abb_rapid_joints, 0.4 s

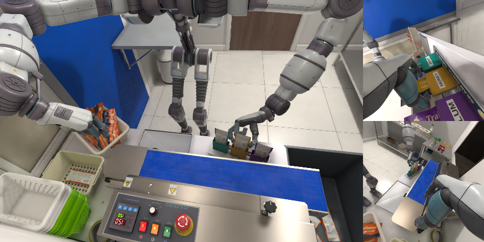R joints 126 32 -105 78 -47 75 123, 745 -68 396, -11 -13 -98, -16 98 -11, 48, tips 21 11 154, 21 105 155, 9 54 93. L joints 100 95 -134 116 48 37 -73, 478 431 105, 96 -5 -27, 5 100 -1, 37, tips 23 -18 146, 23 -95 144, 9 -55 80. Torso joints 493. Base. Camera 985 414 916, -55 -29 -79, -32 94 -12
T_ROB_R: MoveAbsJ [125.7,31.6,-104.7,77.9,-46.8,74.6,122.8], vmax, fine, tool0;
T_ROB_R: g_MoveTo 48.2;
T_ROB_R: Set_thumb [21.3,11.0,153.5];
T_ROB_R: Set_index [21.2,104.9,154.8];
T_ROB_R: Set_middle [9.0,54.2,92.8];
T_ROB_L: MoveAbsJ [99.6,95.3,-134.1,116.0,48.4,36.8,-73.0], vmax, fine, tool0;
T_ROB_L: g_MoveTo 37.3;
T_ROB_L: Set_thumb [22.8,-17.7,145.9];
T_ROB_L: Set_index [22.9,-95.3,143.8];
T_ROB_L: Set_middle [8.9,-55.4,80.3];
Set_torso [493.0];
Set_base [0.0,0.0,0.0];

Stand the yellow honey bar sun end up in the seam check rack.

T_ROB_R: MoveAbsJ [125.3,31.5,-104.8,77.7,-46.8,74.5,122.6], vmax, fine, tool0;
T_ROB_R: g_MoveTo 48.7;
T_ROB_R: Set_thumb [21.2,11.0,153.6];
T_ROB_R: Set_index [21.6,104.6,155.1];
T_ROB_R: Set_middle [9.0,54.2,92.9];
T_ROB_L: MoveAbsJ [92.7,99.8,-128.8,119.3,45.3,37.3,-72.4], vmax, fine, tool0;
T_ROB_L: g_MoveTo 46.3;
T_ROB_L: Set_thumb [22.8,-12.5,153.1];
T_ROB_L: Set_index [21.5,-103.9,154.7];
T_ROB_L: Set_middle [8.9,-54.2,91.2];
Set_torso [495.2];
